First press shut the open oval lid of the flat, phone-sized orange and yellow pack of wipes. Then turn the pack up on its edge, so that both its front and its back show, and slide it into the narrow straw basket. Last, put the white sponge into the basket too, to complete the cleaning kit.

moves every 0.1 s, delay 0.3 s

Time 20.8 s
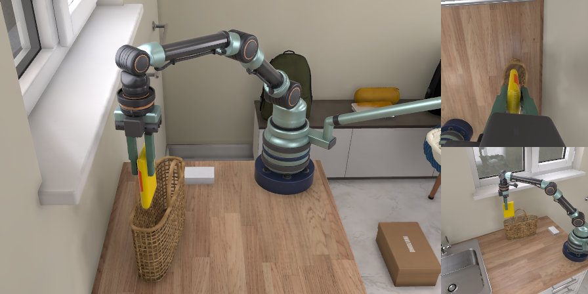C534 R462655454500600500401500514020

hold
R500500500
hold
hold
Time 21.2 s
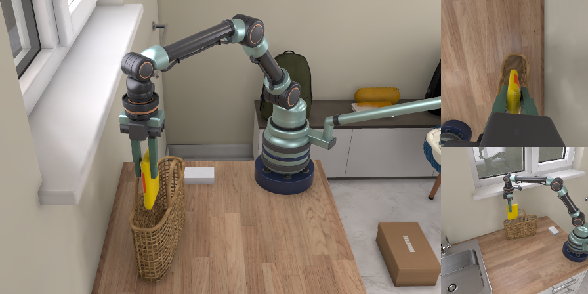C534 R463659459500600500401500516020

R500502500
R499513499500501500500
R499527498
R499540498
R500547499
R500550500
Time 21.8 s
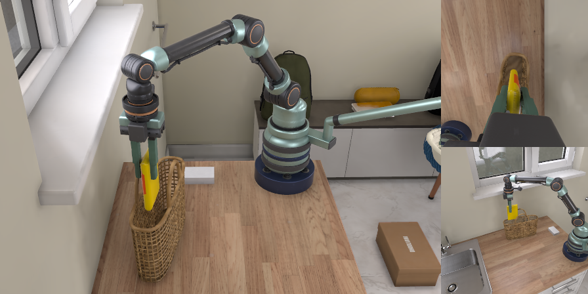C534 R462663459500600500401500517020

R500550500
R499548499
R500547499
R500540500
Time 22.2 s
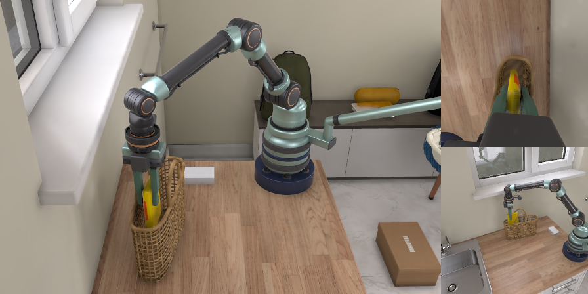C534 R463682458500600500401500517020

R500532500
R500524500
R500518500500500500510
R500509500500500500504
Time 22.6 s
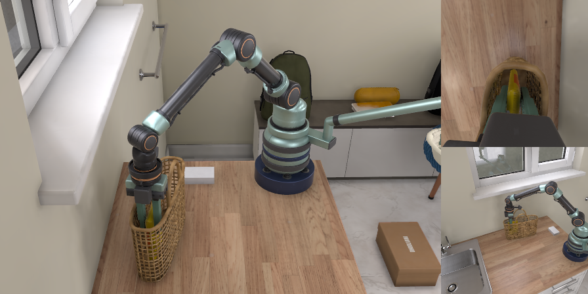C534 R463699458500600500401500517021

R500503500
hold
hold
hold
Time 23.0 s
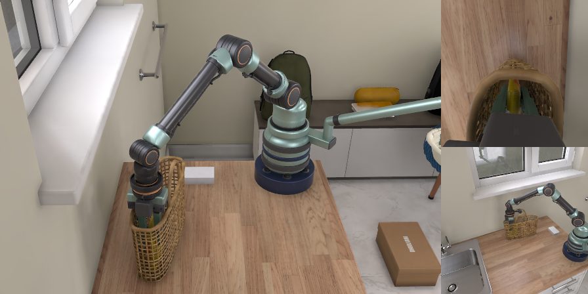C534 R463706458500600500401500517029

R499500500
R497499500
R495499501
R496499501
